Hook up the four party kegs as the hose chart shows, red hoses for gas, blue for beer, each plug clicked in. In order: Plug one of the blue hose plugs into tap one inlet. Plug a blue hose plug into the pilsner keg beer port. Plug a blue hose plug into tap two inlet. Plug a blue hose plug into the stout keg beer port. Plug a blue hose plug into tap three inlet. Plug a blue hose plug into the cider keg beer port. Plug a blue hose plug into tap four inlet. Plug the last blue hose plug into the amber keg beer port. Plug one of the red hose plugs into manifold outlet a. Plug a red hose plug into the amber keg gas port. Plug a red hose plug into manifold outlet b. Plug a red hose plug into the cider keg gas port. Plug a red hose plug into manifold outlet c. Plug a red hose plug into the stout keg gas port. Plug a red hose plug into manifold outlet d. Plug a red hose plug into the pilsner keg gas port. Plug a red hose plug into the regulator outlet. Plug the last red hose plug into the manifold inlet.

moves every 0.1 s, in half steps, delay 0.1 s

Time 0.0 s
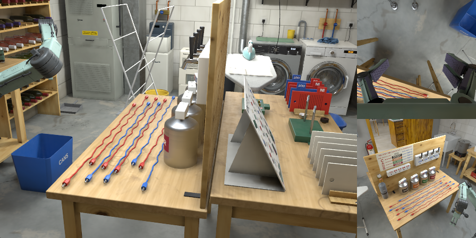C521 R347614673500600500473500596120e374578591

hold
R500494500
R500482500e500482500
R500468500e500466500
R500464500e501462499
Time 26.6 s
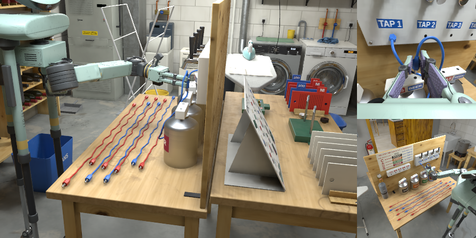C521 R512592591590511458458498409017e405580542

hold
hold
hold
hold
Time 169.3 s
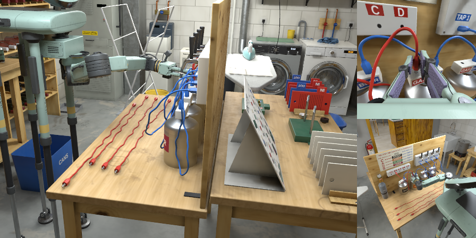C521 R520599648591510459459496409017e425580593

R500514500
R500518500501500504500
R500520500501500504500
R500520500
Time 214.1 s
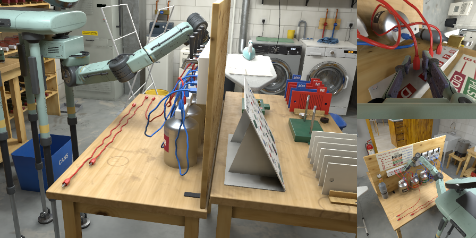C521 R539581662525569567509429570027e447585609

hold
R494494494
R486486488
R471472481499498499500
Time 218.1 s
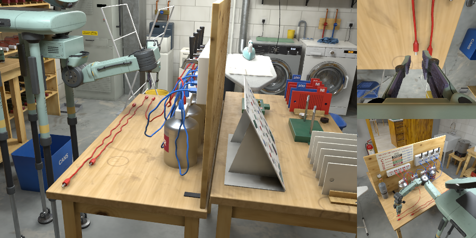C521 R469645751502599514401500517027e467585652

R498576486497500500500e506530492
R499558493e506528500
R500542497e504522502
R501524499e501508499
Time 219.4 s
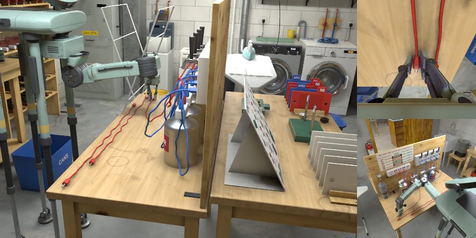C521 R469661748502599512401500517018e469592651

hold
hold
hold
hold
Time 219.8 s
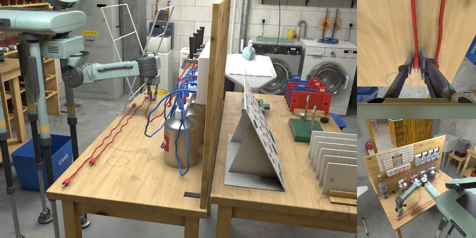C521 R469661748502599512401500517017e469592651

R501492499
R503480497500498497500
R504460496497492491500
R507442493496484484500
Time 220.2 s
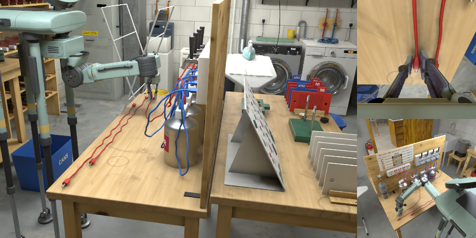C521 R469659748503599512401501516017e468592650

R512424483491474476500e485440495
R513416476489468471500
R514412465487464469500e483460483
R512412458484460468500e484470474
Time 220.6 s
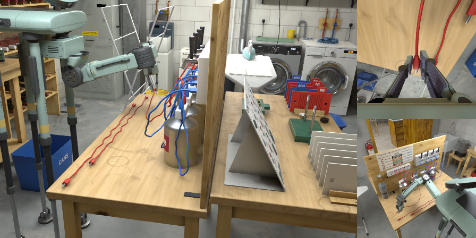C521 R471645745516598509401517500017e466581649

R511414454482460470500e485480470
R510412449478460471500e485482470
R510414446477460473500e478472468
R511410445474460472500
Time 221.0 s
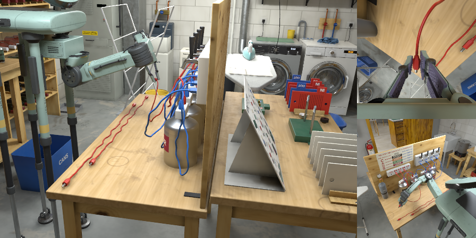C521 R474625734537593505414537466017e462577643

R513416447472462471500
R517420448470464471500
R527430450470468471500
R537440449470472468500
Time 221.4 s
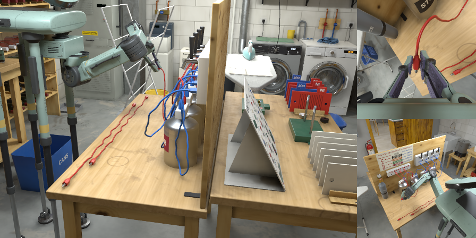C521 R477608723555584500435543437017e456569635

R549450447468476464500e461470459
R558458448468480461500e473488463
R561464448466482461500e484506466
R561464448464484462500e482508464
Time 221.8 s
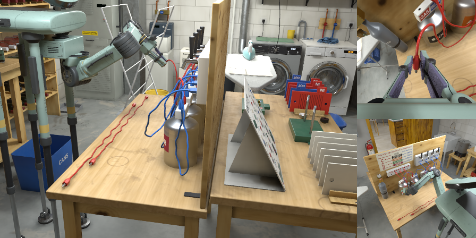C521 R487598713575566494458540418017e449564627

R561464448463486461500e485512464
R559462449463488461500e485514464
R562464449461490462500e488522464
R565468449461492465500e485520464
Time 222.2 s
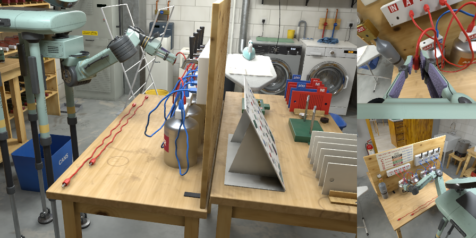C521 R500590702590541488476525406017e446567620

R572478454465494469500e494532470
R582488458467496471500e505546473
R587508470474498478500e515554481
R583524477479498484500e512538492
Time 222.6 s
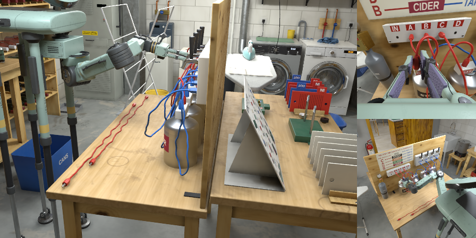C521 R515586693597518484483505402017e445573613

R567532486486498491500
R550534491492498494500
R530528496
R513520499
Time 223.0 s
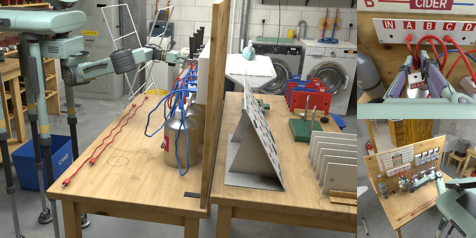C521 R528592690598510484484497401017e447579612

R504510499
hold
hold
hold
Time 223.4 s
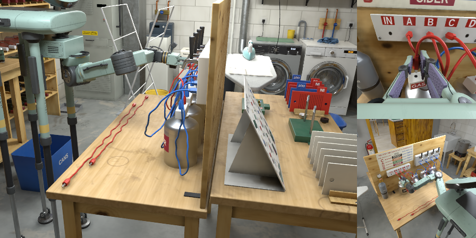C521 R529594690598510484484498401017e448581612

hold
hold
hold
hold
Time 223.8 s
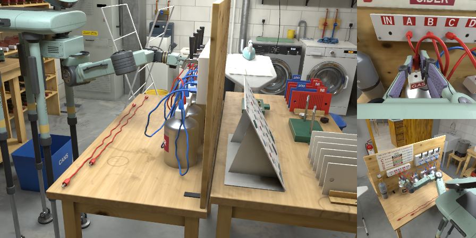C521 R529594690598511484484498401017e448581612

hold
hold
hold
R503508500
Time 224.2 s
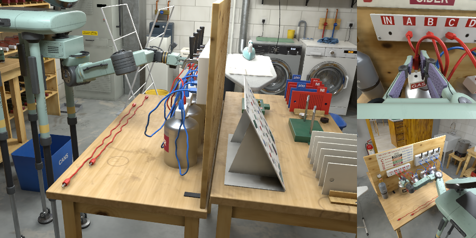C521 R529594690598511484484498401017e448581612

R504516499497500500500
R503520500
R500516500
R500512500
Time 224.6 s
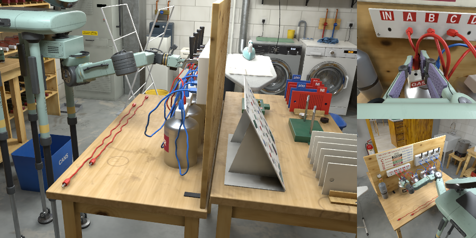C521 R529597690598510484484497401017e448581613

R501512499
R501512499
R501510499
hold
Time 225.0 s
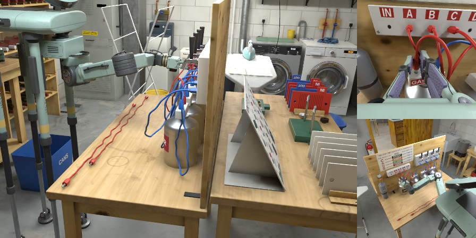C521 R529599690598510484484496401017e449582613

R504506499
hold
hold
R503510497
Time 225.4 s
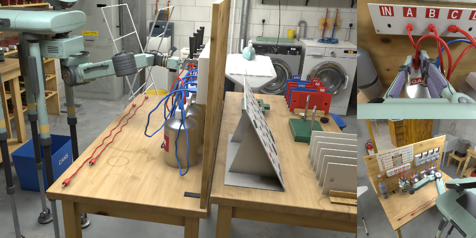C521 R529599690598510484484496401017e449583613

R501514499500500503500
R503518497
R503522497
R503522497500502506500
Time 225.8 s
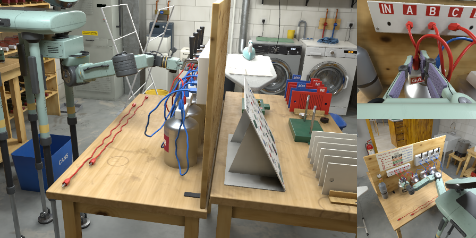C521 R529600690598510484484496401017e449583613

R503524497
R503526497500500508500
R503530497
hold
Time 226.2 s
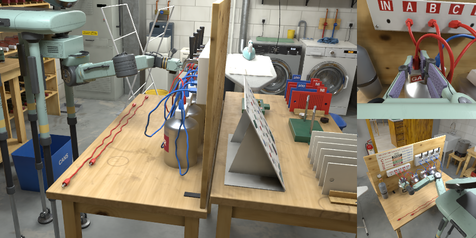C521 R529602690598511484484496401017e450584613

R503522497
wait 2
R503512497500502503500
R501504499501500501510
R501502499503500500500
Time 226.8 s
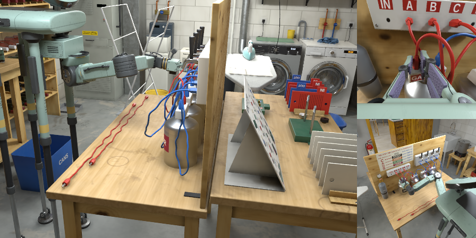C521 R529602690598510483484496401017e450584613

R501498499
hold
hold
hold
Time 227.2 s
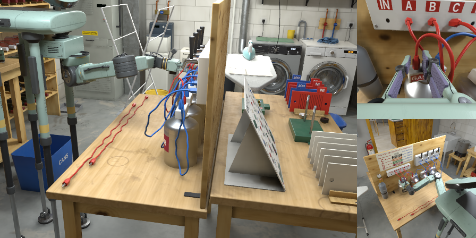C521 R529602690598510484484497401027e449584612

R489498503
R473496504501502501500
R450492509508504506500
R433488511517500515500
R422484511526480533500
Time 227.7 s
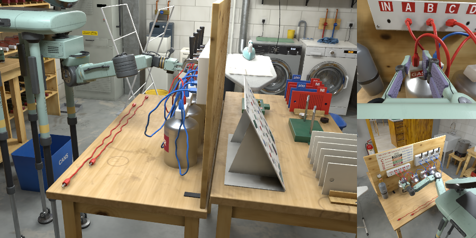C521 R524601691598512483483499402027e449584613

R419480505531458550500
R416478502537458562500
R414480505536470570500
R416488505535488572500
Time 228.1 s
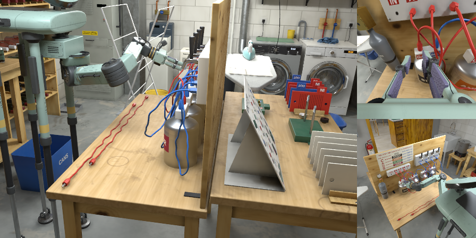C521 R507598692590543508500517401027e439590600

R420494494532502572500e497500497
R427504470532518566500e489500491
R436514448532532560500
R447526424534546553500
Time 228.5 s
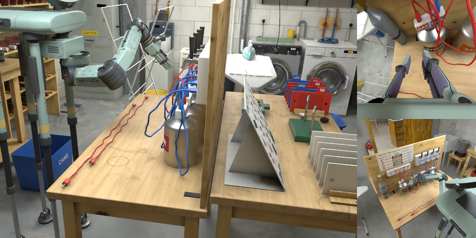C521 R491596690560576523487537408027e437591598

R454532408536558549500e442538453
R459534399534568545500e409514443
R461534399532572542500e394498444
R461532401529576539500e398506451
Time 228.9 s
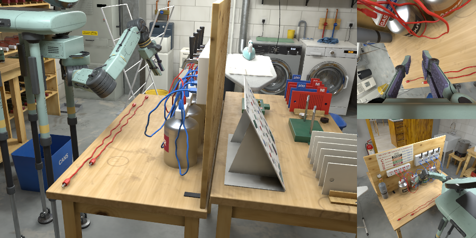C521 R481602673541588524441545433027e425597588

R460534400527582537500e406514462
R460532400525586535500e406514468
R460530403523586533500e404508475
R460530403522586532500e406504482
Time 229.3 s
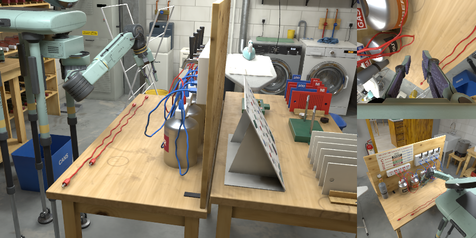C521 R473609653530593522407534486027e405599580

R460528403519588529500e404504486
R460526400519592526500e405502493
R461524401518592524500e402502496
R460524400518592522500e407498503
